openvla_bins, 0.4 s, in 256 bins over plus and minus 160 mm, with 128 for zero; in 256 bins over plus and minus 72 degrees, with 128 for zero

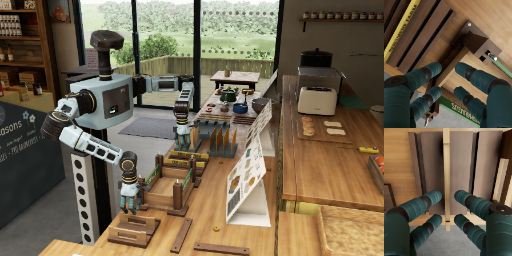R -251 339 1387, 0 94 35, -25 34 -91, 15, tips 19 -16 131, 19 16 131, -19 16 131, -19 -16 131. L -49 101 1755, 0 94 34, 39 31 -87, 16, tips 19 16 131, 19 -16 131, -19 -16 131, -19 16 131. Base. Camera 1676, 0 -94 -35

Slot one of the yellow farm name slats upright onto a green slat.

128 128 128 128 128 128 35 128 128 128 128 128 128 128 128 128 128 128 128 123 129 199 128 164 141 36 128 128 128 128 128 128 128 128 128 128 128 128 128 128 128
